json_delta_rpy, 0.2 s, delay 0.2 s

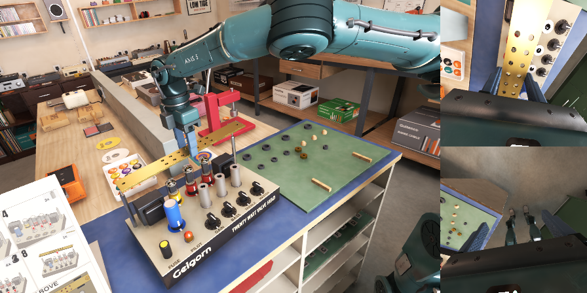R 480 -10 324, 0 0 -100, 0 -100 0, 110. L 37 760 215, 1 -2 -100, -62 -79 1, 48. Base. Camera -475 520 542, 82 24 -52, 21 -97 -12

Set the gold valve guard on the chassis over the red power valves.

{"left": {"position": {"x": -0.5, "y": 0.8, "z": -0.6}, "grip": 0.33}}
